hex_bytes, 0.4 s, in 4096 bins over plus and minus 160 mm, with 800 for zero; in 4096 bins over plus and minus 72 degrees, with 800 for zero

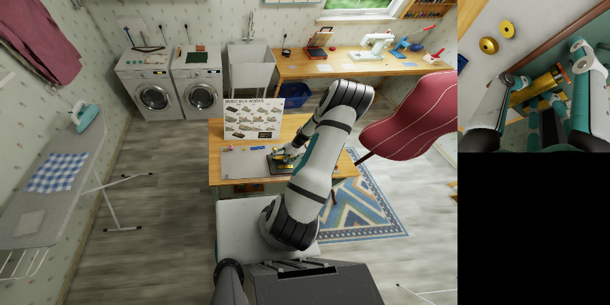R 387 875 518, -8 100 0, 7 0 -100, 24, tips 0 -21 147, 90 -29 145, 12 16 146, -12 16 146, -89 -29 145. Base. Camera 941, 1 84 54, 100 -1 0

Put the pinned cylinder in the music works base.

80480284D800800800F198007F28078008008007F38147FF80C81A804800800800800800800
